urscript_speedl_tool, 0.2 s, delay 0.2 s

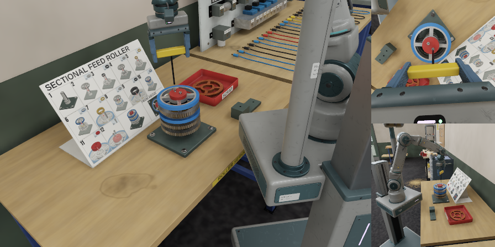R -71 376 865, 0 100 -1, -97 0 -23, 89. Base. Camera 682, -4 59 80, 100 7 0

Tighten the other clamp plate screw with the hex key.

speedl(in_tool([0.000, -0.002, 0.039, 0.00, 0.00, 0.00]), a=5)
rq_move(72)
set_base([0.000, 0.000, 0.00])
